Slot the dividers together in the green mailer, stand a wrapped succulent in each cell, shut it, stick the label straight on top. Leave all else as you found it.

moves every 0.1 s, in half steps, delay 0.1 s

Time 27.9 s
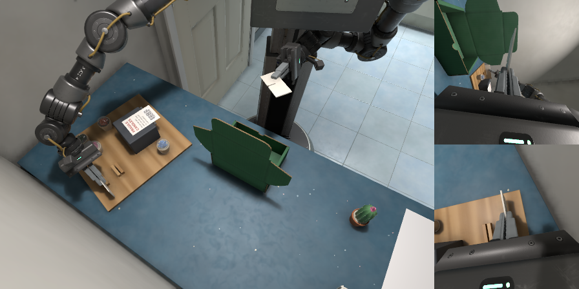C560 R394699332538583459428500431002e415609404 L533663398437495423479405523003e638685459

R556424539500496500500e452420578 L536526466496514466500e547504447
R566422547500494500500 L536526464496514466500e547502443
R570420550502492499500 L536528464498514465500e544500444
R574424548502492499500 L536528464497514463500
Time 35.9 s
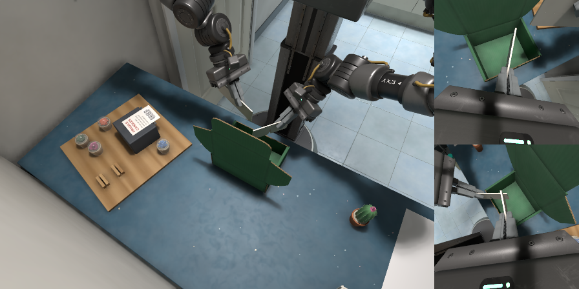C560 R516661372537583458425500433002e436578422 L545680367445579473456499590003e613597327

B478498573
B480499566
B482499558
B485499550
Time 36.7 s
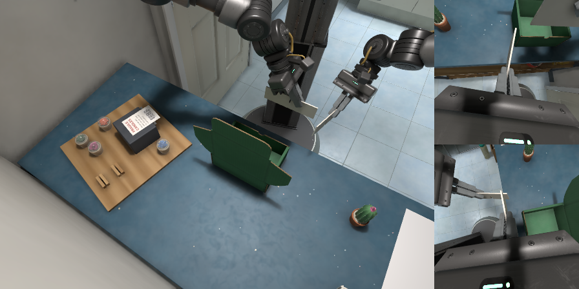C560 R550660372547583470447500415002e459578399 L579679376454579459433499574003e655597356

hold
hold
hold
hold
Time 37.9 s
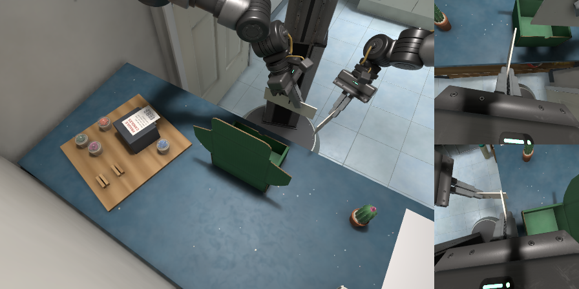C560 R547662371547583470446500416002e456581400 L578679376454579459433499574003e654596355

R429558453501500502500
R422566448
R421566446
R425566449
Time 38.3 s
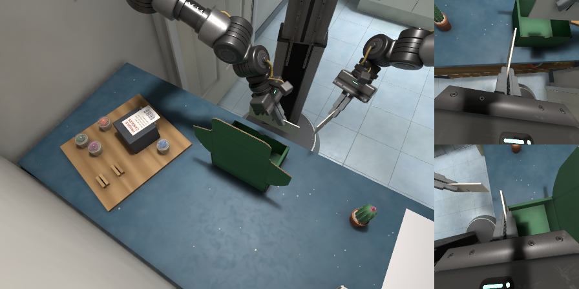C560 R533675361546584470446500416002e449589406 L578679375454579459433499574003e654596355

R432564454501500502500e494530510
R452568468e507534501
R478572482e514542497
R494578496
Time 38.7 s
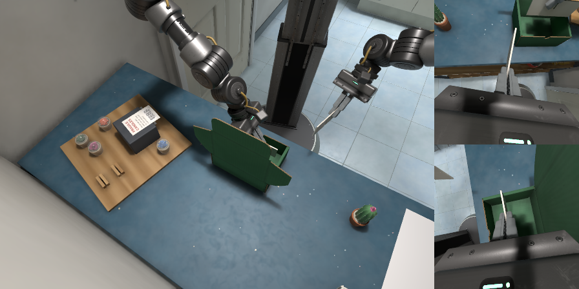C560 R521689352546584471446501416002e450597407 L578679375454579459433499574003e654596355

R500576500
R500560500
R500544500
R500530500
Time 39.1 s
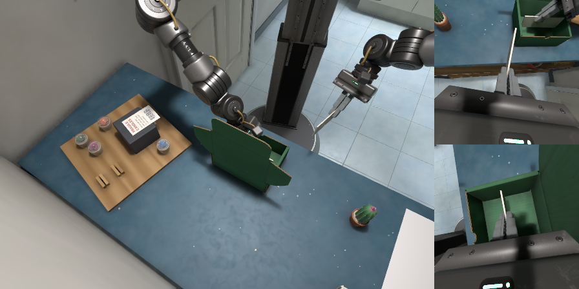C560 R520703352546584471446500416002e453606407 L578679375454579459433499574003e653596355

R501522502500500500514
R501514502
hold
hold
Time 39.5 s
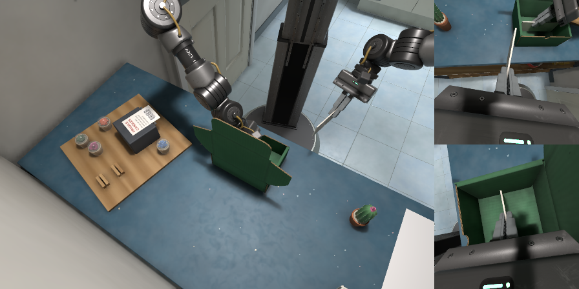C560 R520707352546584471446500416012e454608407 L578679375454579459433499574003e653596355

R500500500
hold
hold
hold
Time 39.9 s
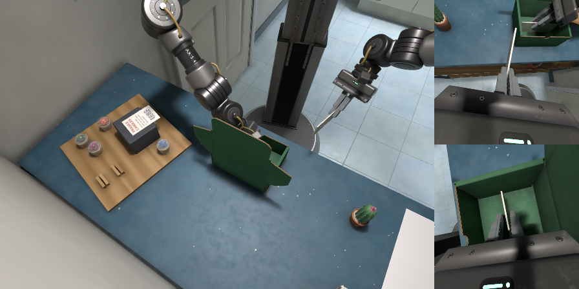C560 R520707352546584471446500416016e455608407 L578679375454579459433499574003e653596355

hold
hold
hold
hold
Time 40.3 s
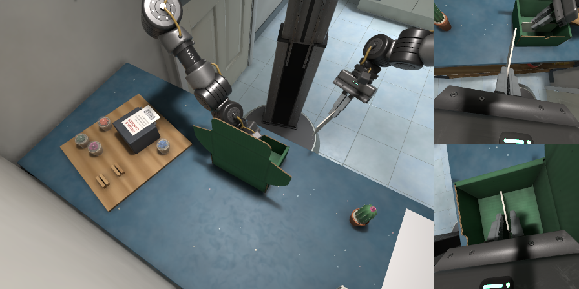C560 R520707352546584471446500416016e455608407 L578679375454579459433499574003e653596355

hold
hold
R500480500
R500456500
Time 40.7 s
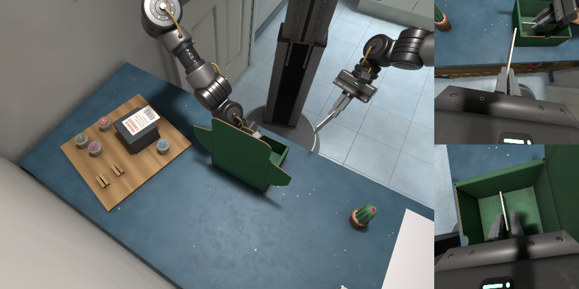C560 R520707352546584471446500416016e454608407 L578679375454579459433499574003e653596355

R498430501498502501500
R496420504498504501500
R477436521500516500500
R457462540504528498500
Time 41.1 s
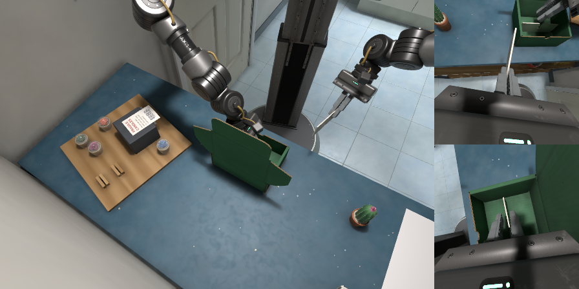C560 R519691353544584468442499419016e448598409 L578679375454579459433499574003e653596355

R445484550504536498500e445488550
R439492549502538499500e449490550
R439494544503538501500e456496549
R438492541504540500540e458496550 L498502501
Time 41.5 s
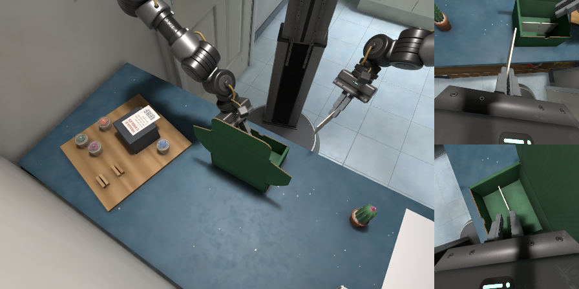C560 R508689362536584460425501434016e437596419 L578679376454579459433499574003e653596355

R436486537504540500540e459492552 L483506502500498500500e447488489
R435486535502538499540e464488548 L464510505502496499500e387470481
R442488527502532499540e471488540 L450504503502492499500e330446483
R447490520502526499528 L444498499501490497500e304440498
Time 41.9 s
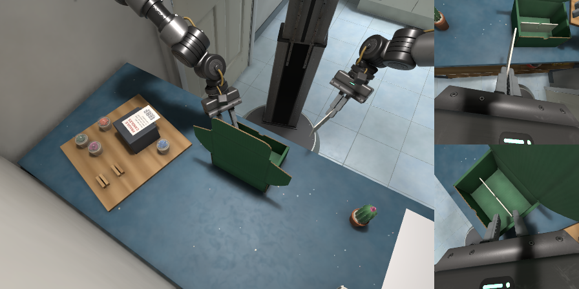C560 R494686370523585453408502460049e429594429 L572681376455579459431498572003e634591352

R454488516502524499500 L445494497501490497500e322448516
R449486519503526501500 L437486491501488497500e353462528
R439480522503532501500 L427472483501486497500e385462534
R428476521503538501500 L414468476501484497500e406460532
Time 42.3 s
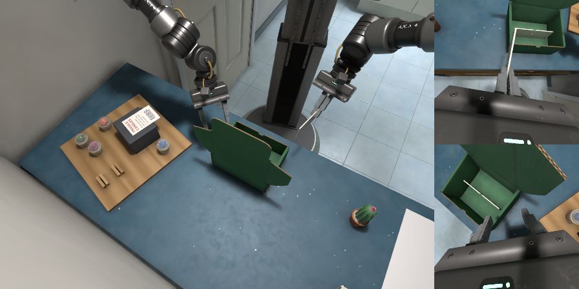C560 R482683374514586451402503479063e424591436 L558678374459580456426499567003e604583356

R420480523503540501500 L408478473501484497500e430474526
R414482521504540500500 L404500470501486497500e444494522
R413482519504540500500 L406522469501490497500e460524523
R412484517503540501500 L411540471502492499500e477560516
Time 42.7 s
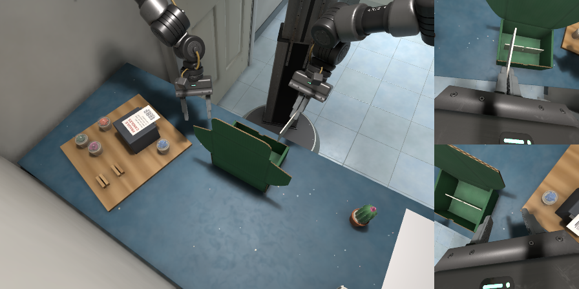C560 R467679378501587451400504504063e420587445 L541676369465581453420500560003e592581361

R410486517503538501500 L418550472502492499500e477568516
R406488518503538501500 L424554474500494500500e477570521
R403492518503540501500 L427554479500496500500e478568522
R398498520503540501500 L443548484500496500500e481556521
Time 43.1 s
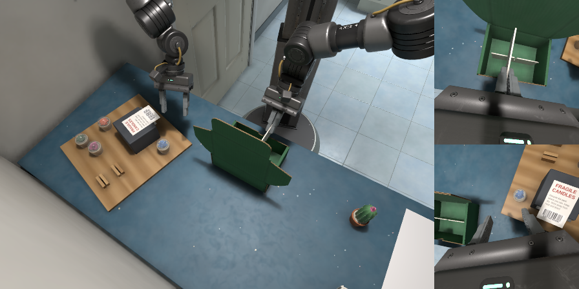C560 R448677381488588454405503531063e417584453 L524686363469582452417501555003e587595365

R397502518503540501500 L462534488e490544516
R394506520503538501500 L480518492e501528506
R394510520503538501500 Le504516503
R391518524504540500500
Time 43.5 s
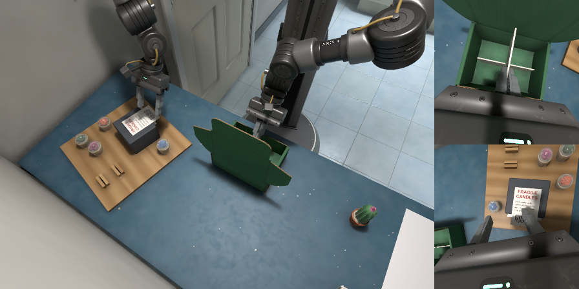C560 R423678385474589462420502560063e415583459 L517692361470582452416501554003e585602368

R391524524504538498500
R387530526502536499500
R390534527503534501500
R396538526503532501500
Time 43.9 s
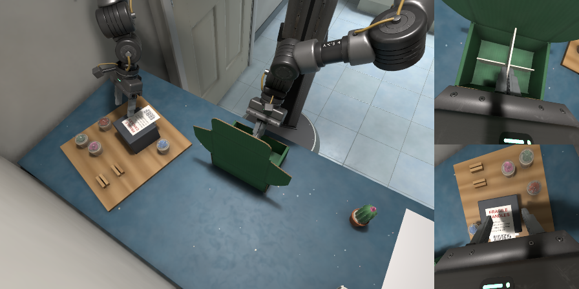C560 R403683390467590470436502577063e415586461 L517692361469582452416500554003e585602368

R404538524501530502500e505514479
R423532521501524502500e506514477
R446520512501516502500e504514487
R471512508500510500500e503510492
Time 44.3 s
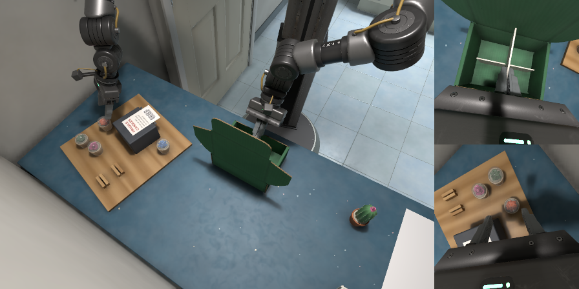C560 R385690394462590479452500588063e416589457 L517692361469582452416500554003e585602368

Re501504497
hold
hold
hold
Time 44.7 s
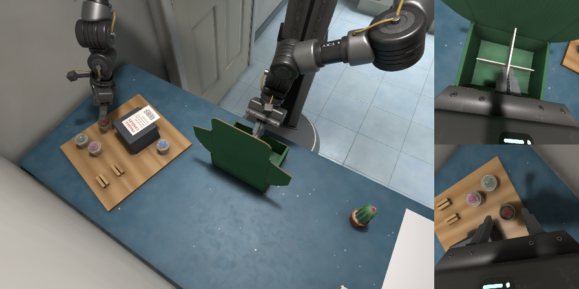C560 R382691395461590480455501589063e416589457 L517692361469582452416500554003e585602368

hold
hold
hold
hold
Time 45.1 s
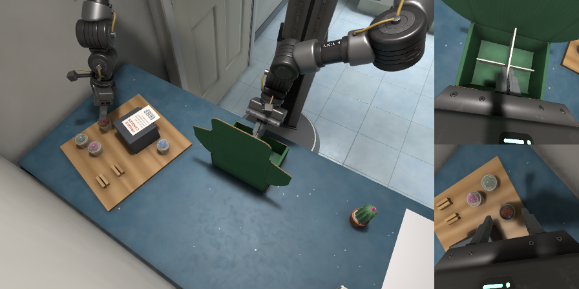C560 R382691395461590480455501589063e416589457 L517692361469582452416500554003e585602368

hold
hold
L501504502
L501508502
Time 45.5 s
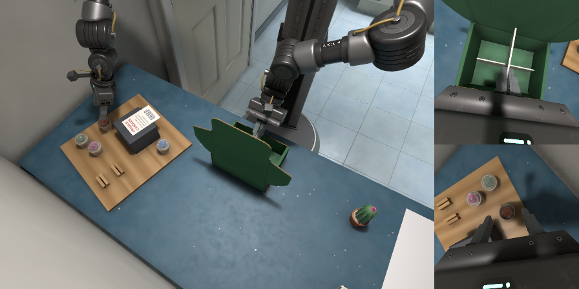C560 R382691395461590479454501589063e416589457 L517692361469582452416500554003e585602368

L502510504
L504510503501500502500
L504512503
L502512499
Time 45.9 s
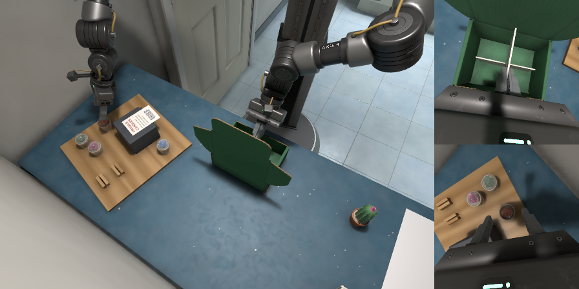C560 R382691395461590479454501589063e416589457 L517694362469582452416500554003e586604368

L500512500
L500512500e504514503
L501512502e504518504
L500512500e506518504
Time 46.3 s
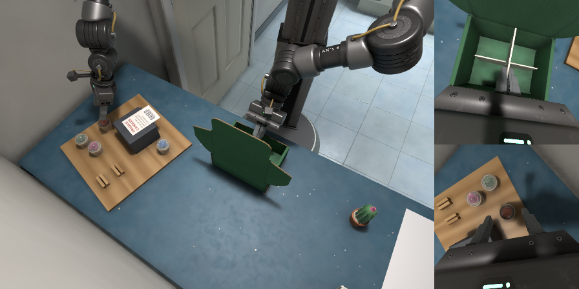C560 R382691395461590479454501589063e416589457 L517697362469582452416500554003e586606368

L502510499e505514502
L502512499e505514502
L501512502502500499500
L501512502
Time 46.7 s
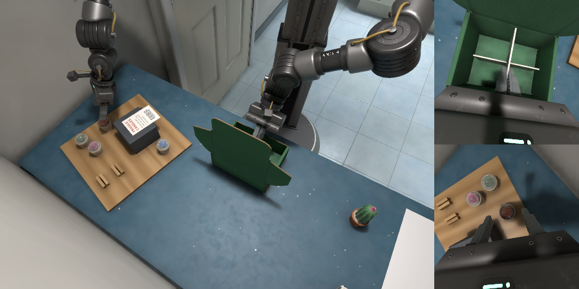C560 R382691395461590480454501589063e416589457 L518699362469582452416500554003e587609369

L500512500
L500514500
L500514500
L501512502500500500500
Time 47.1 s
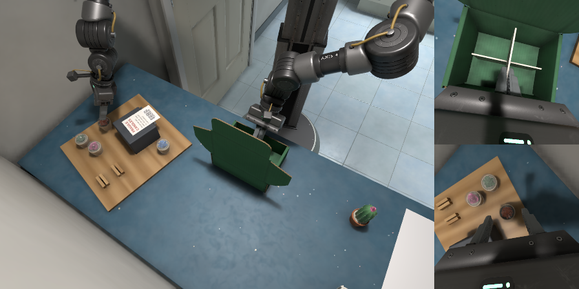C560 R382691395461590479454501589063e416589457 L517702362469582452416500554003e587610370

L503512501
L502514499
L500514500
L500514500e504516504
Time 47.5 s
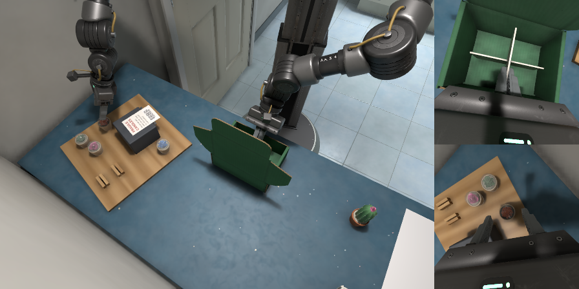C560 R382691395461590479454501589063e416589457 L517704362469582452416500554003e587612370

L502512499e506516504
L502512499e506516504
L502512499e504514504
L500514500e504514504
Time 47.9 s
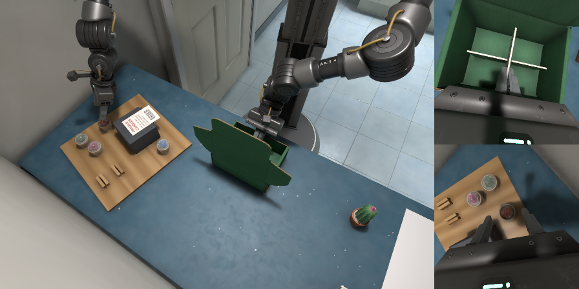C560 R382691395461590479454501589063e416589457 L517707362469582452416500554003e588615371

L500512500e504512503
hold
L500500500500500500500
hold
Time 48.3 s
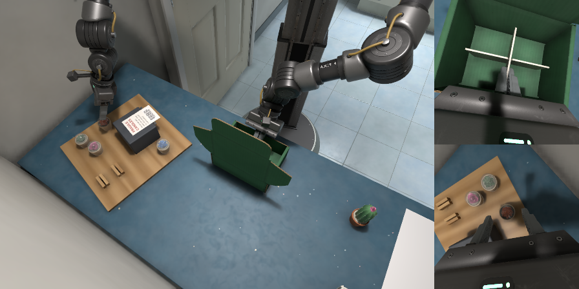C560 R382691395461590479454501589063e416589457 L517708362469582452416500554003e589616371

hold
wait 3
R496516497 L503500501502500499513
R493534495 L503496501
R492548493 L500480500
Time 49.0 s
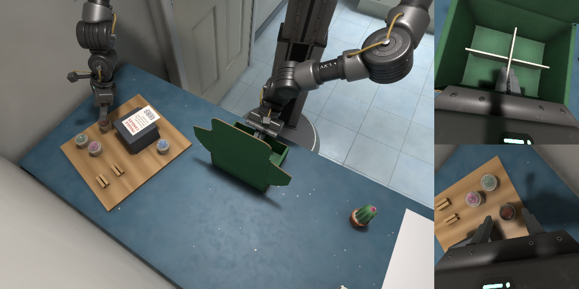C560 R381695394461590480454501589063e417591455 L518708362469582452416500554016e589616371

R492550493 L499460498
R493544495 L499440498
R494534496 L500428500
R495524498 L500436500
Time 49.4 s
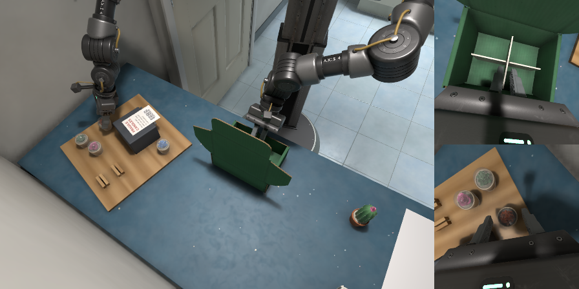C560 R379704393461590480455501589063e419598450 L517697362469582453416500554016e590611368

R496518497501500502497 L500454500
R499512498501500502496 L502478499
R499506498500500500500 L501492497
hold
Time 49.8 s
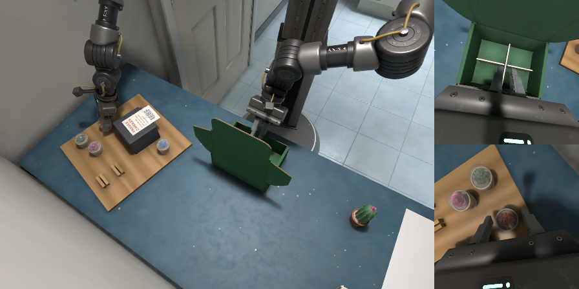C560 R379707392461590480455500589063e421600448 L518691361469582452416500554016e590608367

hold
hold
R503500501500500500497 L501500502
hold
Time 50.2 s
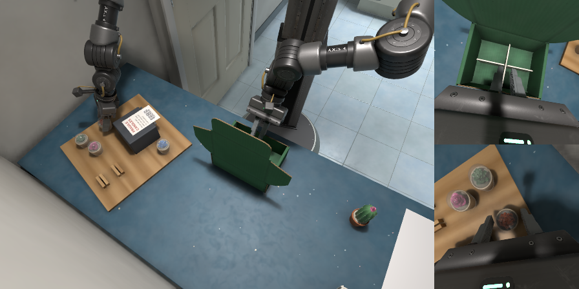C560 R379707393461590480455500589056e421600448 L517691362469582452416500554016e590608367

R500500500500500500497
hold
R500500500500500500497
hold
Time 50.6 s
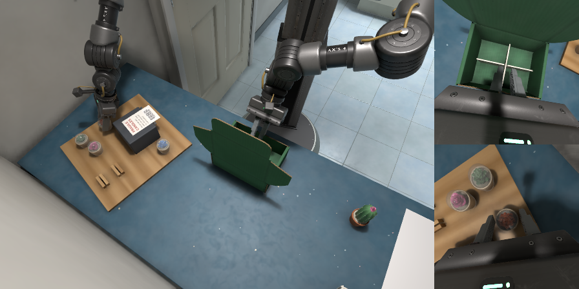C560 R379707392461590480455500589050e421600448 L517691362469582452416500554016e590608367

R501498502500500500497
hold
R500498500500500500497
hold
R502500499
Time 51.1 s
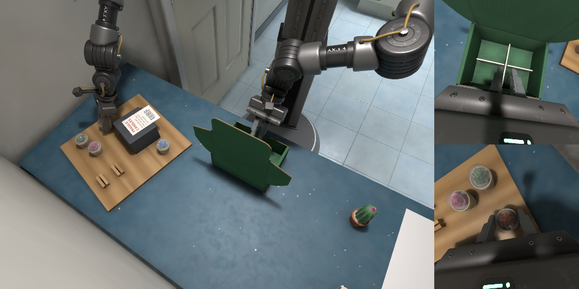C560 R379707393461590480455500589046e421600449 L517691362469582452416500554016e590608367

R502500499500500500496
R500500500500500500509
hold
R501496502 L502498499
R503478501 L513494495498506501500
R506458504 L529488487497514504500
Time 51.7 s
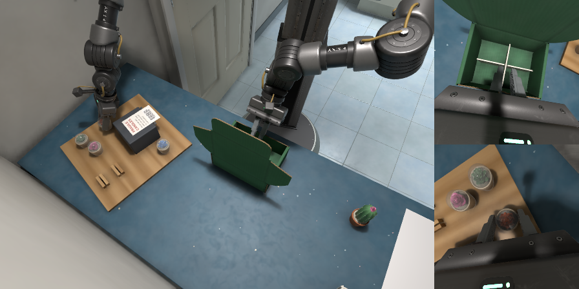C560 R379706393461590480454500589047e420599449 L518690361468582453417500555016e591607366

R522448518500498500500 L551482476497522504500
R545448536501496502500 L568478470497528504500e597458449
R567452553501494502500 L574474469496532506500e612450450
R581456562500492500500 L576470468496536506500e624452457
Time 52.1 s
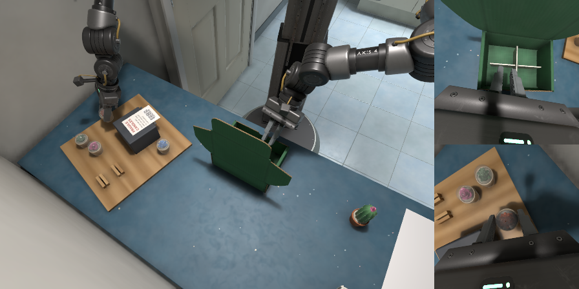C560 R389694401461590479452500588047e416591460 L532685355456580458430499572016e609599357

R588462563501492497500 L574472469496536506500e628462469
R592464557501492497500 L576472468496534506500
R598466547500492500500 L578472467496534506500
R604466537500492500500e497484521 L576472468496536504500
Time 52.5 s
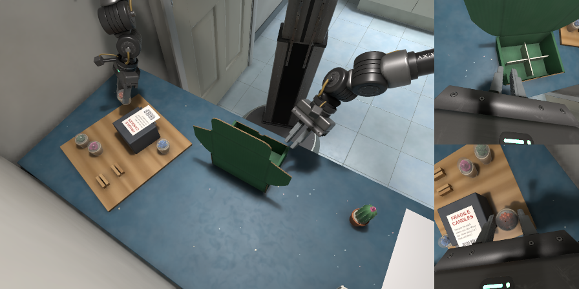C560 R406687411462590477447500585047e413586474 L546680350445577467448499585016e636592352

R608470524502490499500 L571474468496534504500
R612474513502490499500 L566478471496530504500
R612480499502490499500 L550482479497522504500e577498515
R614482490500490500500 L533488486499516503500e558504513
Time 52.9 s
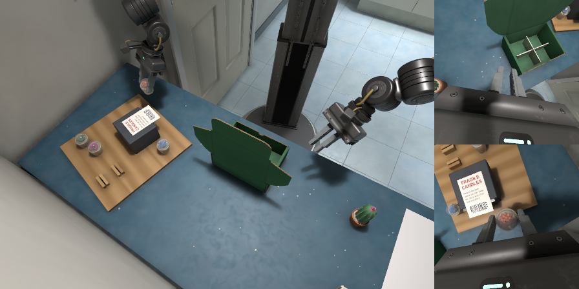C560 R428682415464590474441500581047e414585469 L559675344437574477466501594016e656588354

R612486477500490500500 L516496492e529508508
R610490465502490499500
R608496452502490499500e568490320
R605498442502490499500e593478316
